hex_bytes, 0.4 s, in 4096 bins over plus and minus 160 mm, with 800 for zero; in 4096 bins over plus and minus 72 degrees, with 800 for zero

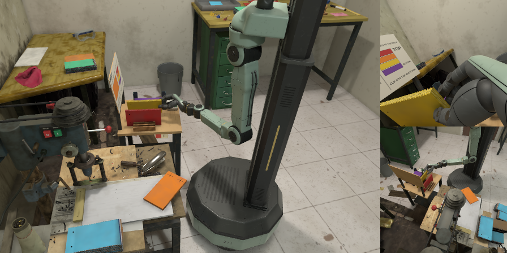R -153 968 1450, -94 33 -3, -11 -25 96, 7, tips 20 43 148, 30 70 149, 8 69 149, -13 51 67. Base. Camera 1561, 2 62 79, 100 -3 0

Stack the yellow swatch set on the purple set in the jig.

7CA88E80D86080A90BFFF800800800800800800800800800800800800800800800
